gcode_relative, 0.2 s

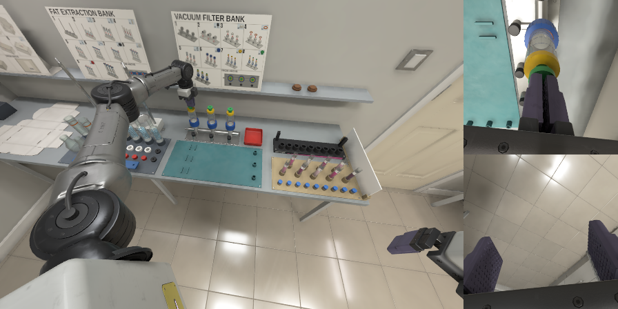R 464 -137 1200, 0 0 -100, 0 -100 0, 94. L 421 762 1004, 0 0 -100, 80 61 0, 3. Head 55 54. Camera 201 60 1517, 33 48 -81, 82 -57 0

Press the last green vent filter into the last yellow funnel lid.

T2 G91 G1 X0.1 Y0.5 Z0.1 A0.0 B0.0 C0.0 S13.9
